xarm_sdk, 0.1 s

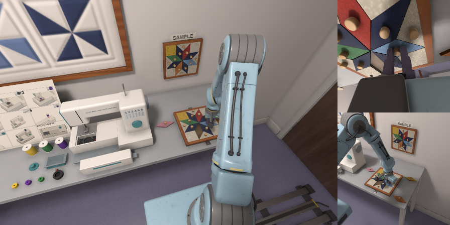R 487 -194 33, 0 1 -100, -27 -96 -1, 13. Camera 16 164 717, 65 -18 -74, -27 -96 0
arm.set_servo_cartesian([486.5, -194.0, 32.6, -179.7, 0.1, -15.5])
arm.set_gripper_position(150)

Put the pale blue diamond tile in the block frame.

arm.set_servo_cartesian([486.5, -194.0, 31.6, -179.6, 0.1, -15.5])
arm.set_gripper_position(328)
